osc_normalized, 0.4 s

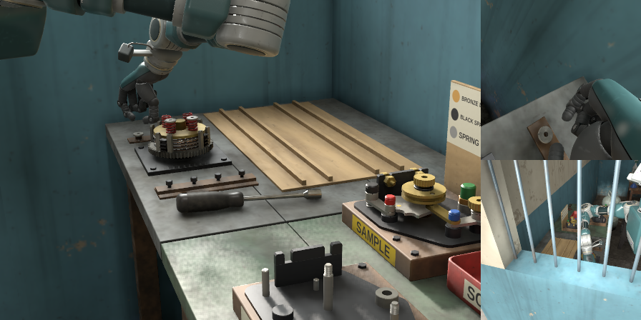R 312 56 31, 1 0 -100, -27 96 0, 17, tips 17 24 106, 17 69 108, 6 44 74, -10 40 66, -21 39 60. Base. Camera -208 -1208 411, 49 81 -33, 85 -52 -3

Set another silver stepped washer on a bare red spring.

[-0.032, -0.008, -0.102, 0.000, 0.000, 0.000, 0.63, 0.000, 0.000, 0.000, 0.000, 0.000, 0.000, 0.000, 0.000, 0.000, 0.000, 0.000, 0.000, 0.000, 0.000, 0.000, 0.000, 0.000, 0.000]
